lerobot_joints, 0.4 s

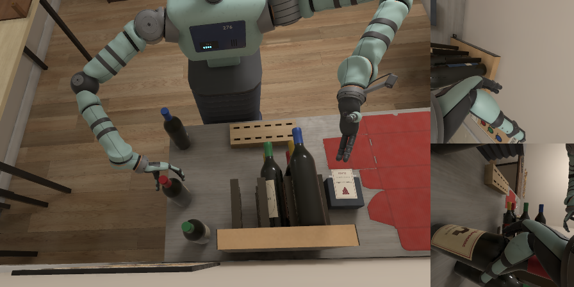R joints 58 68 -66 89 145 -47 -110, 539 -217 198, 62 25 -75, -38 93 0, 81, tips 12 -10 103, 18 89 104, 3 89 105. L joints 127 95 -124 117 -10 -19 -64, 561 287 559, 71 -46 53, -60 0 80, 81, tips 12 11 103, 18 -89 104, 3 -89 106. Torso joints 328. Base. Camera 798 60 1140, -39 -10 -91, 2 99 -12
{"right_j1.pos": 57.8, "right_j2.pos": 67.8, "right_j3.pos": -66.0, "right_j4.pos": 88.9, "right_j5.pos": 144.7, "right_j6.pos": -47.0, "right_j7.pos": -109.9, "right_grip.pos": 100, "right_thumb_x.pos": 12.5, "right_thumb_y.pos": -10.2, "right_thumb_z.pos": 103.1, "right_index_x.pos": 18.3, "right_index_y.pos": 88.7, "right_index_z.pos": 104.0, "right_middle_x.pos": 3.3, "right_middle_y.pos": 89.5, "right_middle_z.pos": 105.1, "left_j1.pos": 127.4, "left_j2.pos": 95.4, "left_j3.pos": -123.8, "left_j4.pos": 116.6, "left_j5.pos": -10.1, "left_j6.pos": -18.7, "left_j7.pos": -64.5, "left_grip.pos": 100, "left_thumb_x.pos": 12.3, "left_thumb_y.pos": 10.5, "left_thumb_z.pos": 103.2, "left_index_x.pos": 17.7, "left_index_y.pos": -89.4, "left_index_z.pos": 104.1, "left_middle_x.pos": 3.3, "left_middle_y.pos": -89.4, "left_middle_z.pos": 105.7, "t1.pos": 328.4, "forward.pos": 0.0, "left.pos": 0.0, "turn_left.pos": 0.0}

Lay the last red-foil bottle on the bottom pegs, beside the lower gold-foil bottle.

{"right_j1.pos": 56.6, "right_j2.pos": 61.9, "right_j3.pos": -65.4, "right_j4.pos": 82.0, "right_j5.pos": 143.7, "right_j6.pos": -47.7, "right_j7.pos": -112.4, "right_grip.pos": 100, "right_thumb_x.pos": 13.1, "right_thumb_y.pos": -10.9, "right_thumb_z.pos": 103.5, "right_index_x.pos": 18.3, "right_index_y.pos": 88.8, "right_index_z.pos": 104.0, "right_middle_x.pos": 3.4, "right_middle_y.pos": 89.7, "right_middle_z.pos": 105.1, "left_j1.pos": 127.3, "left_j2.pos": 95.5, "left_j3.pos": -123.8, "left_j4.pos": 116.7, "left_j5.pos": -10.2, "left_j6.pos": -18.7, "left_j7.pos": -64.5, "left_grip.pos": 100, "left_thumb_x.pos": 12.5, "left_thumb_y.pos": 10.1, "left_thumb_z.pos": 103.3, "left_index_x.pos": 17.2, "left_index_y.pos": -88.7, "left_index_z.pos": 104.2, "left_middle_x.pos": 3.3, "left_middle_y.pos": -89.6, "left_middle_z.pos": 105.7, "t1.pos": 328.4, "forward.pos": 0.0, "left.pos": -0.1, "turn_left.pos": 0.0}
